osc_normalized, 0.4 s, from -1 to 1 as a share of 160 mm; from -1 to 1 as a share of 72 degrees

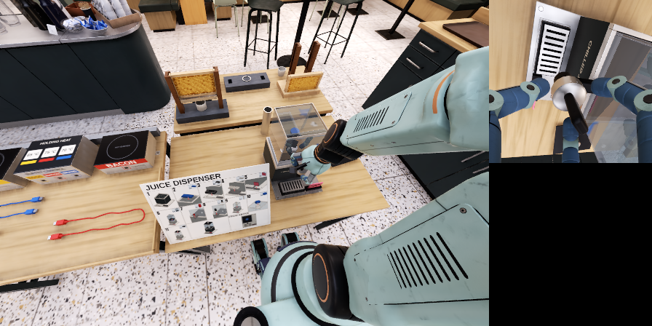R 289 -75 202, 24 0 -97, 94 -25 23, 49, tips 0 -32 146, 28 16 146, -28 16 147. Base. Camera 41 197 739, 50 -10 -86, -19 -98 0

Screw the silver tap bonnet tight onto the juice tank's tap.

[0.004, 0.000, -0.062, -0.061, 0.014, 0.260, 0.34, 0.000, 0.020, 0.001, -0.013, -0.007, 0.000, 0.017, -0.010, 0.003, 0.000, 0.000, 0.000]
